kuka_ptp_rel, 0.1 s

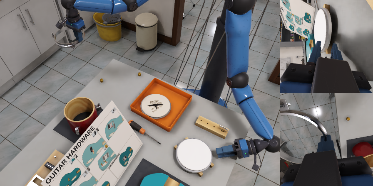R joints 1 57 54 0 -111 145, 714 -224 255, 0 0 -100, -57 82 0, 3. L joints 89 17 61 64 -104 161, 278 584 47, 87 -33 -37, -35 13 -93, 30. Torso joints 725. Base. Camera 761 912 1100, -20 -59 -78, -93 36 -3

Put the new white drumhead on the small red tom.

R: PTP_REL {A1 -0.01, A2 -0.05, A3 0.14, A4 -0.01, A5 -0.08, A6 0.01}
R: GRIP(0.0)
L: PTP_REL {A1 -0.58, A2 -0.27, A3 -0.52, A4 0.05, A5 0.85, A6 -0.47}
